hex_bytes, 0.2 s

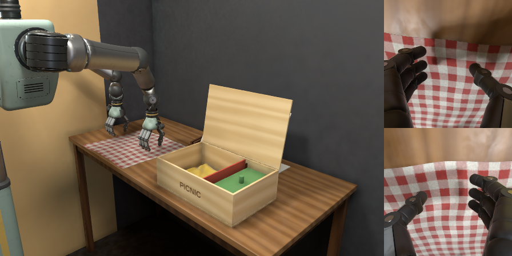R -193 584 1461, -1 100 -2, -73 -2 -69, 65, tips 0 -42 145, 23 40 147, 0 40 147, -23 41 146. L -414 591 1691, -2 100 -1, 73 2 69, 66, tips 0 43 145, 23 -41 146, 0 -40 146, -23 -41 147. Base. Camera 1437, 0 32 95, 100 0 0

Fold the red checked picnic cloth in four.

8088028407FE8047E37B68008008008008008008008008008008008007CF7F88348008008007A1800800800800800800800800800800800800800800800
